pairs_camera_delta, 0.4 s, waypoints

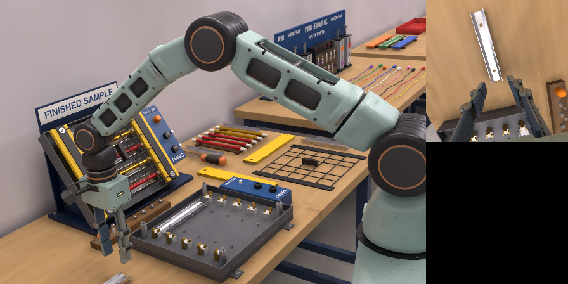R -221 243 1183, 9 93 36, -80 -15 58, 48. Base. Camera 714, -8 -93 -36

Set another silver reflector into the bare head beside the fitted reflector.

position x=-39 y=+40 z=-48 rotation rx=-0.2 ry=-0.2 rz=+0.3
